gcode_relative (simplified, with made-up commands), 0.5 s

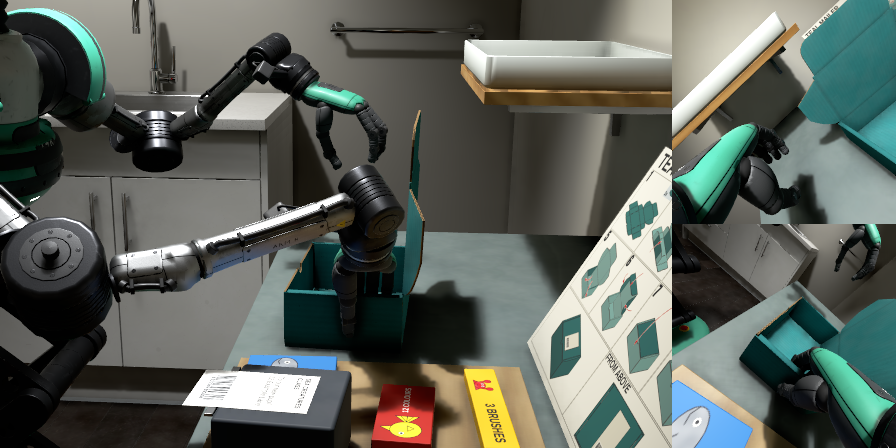R 555 -126 834, -2 2 -100, -6 100 2, 3, tips 16 54 122, 20 73 125, 4 71 124, -12 69 121, -28 70 109. L 550 247 983, 24 -4 -97, -95 20 -25, 46, tips 15 -16 124, 21 -77 125, 4 -78 125, -13 -78 121, -28 -80 109. Base. Camera 583 -1132 1245, -4 96 -26, 100 5 1

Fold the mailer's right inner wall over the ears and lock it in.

T1 G91 G1 X0.0 Y0.0 Z0.0 A0.0 B0.0 C0.0 S0.1
T1 M100 (thumb) -0.1 -1.4 0.7
T2 G91 G1 X0.0 Y0.0 Z0.0 A0.0 B0.0 C0.0 S46.6
M100 (base) -0.7 1.2 0.0
